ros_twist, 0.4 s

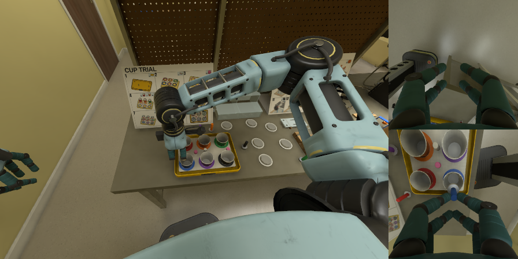R 364 -40 136, 1 0 -100, -98 18 -1, 8, tips 19 -10 130, 19 13 131, -19 5 128, -19 -7 128. L 409 419 161, 0 0 -100, 98 17 0, 24, tips 19 20 131, 19 -20 131, -19 -20 131, -19 20 131. Base. Head -18 52. Camera 124 -23 567, 58 -19 -79, -31 -95 0

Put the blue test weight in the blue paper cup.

right_twist: {linear: {x: -0.001, y: -0.008, z: -0.008}, angular: {x: 0.00, y: 0.00, z: 0.00}}
right_gripper: {position: 0.000}
right_thumb: {thumb_x: 0.000, thumb_y: -0.012, thumb_z: 0.007}
right_index: {index_x: 0.000, index_y: 0.017, index_z: 0.006}
right_middle: {middle_x: 0.000, middle_y: 0.017, middle_z: 0.011}
right_ring: {ring_x: 0.000, ring_y: -0.016, ring_z: 0.009}
left_twist: {linear: {x: 0.000, y: 0.001, z: -0.001}, angular: {x: 0.00, y: 0.00, z: 0.00}}
left_gripper: {position: 0.024}
left_thumb: {thumb_x: 0.000, thumb_y: 0.000, thumb_z: 0.000}
left_index: {index_x: 0.000, index_y: 0.000, index_z: 0.000}
left_middle: {middle_x: 0.000, middle_y: 0.000, middle_z: 0.000}
left_ring: {ring_x: 0.000, ring_y: 0.000, ring_z: 0.000}
cmd_vel: {linear: {x: 0.000, y: 0.000}, angular: {z: 0.000}}
head: {pan: 0.00, tilt: 0.00}
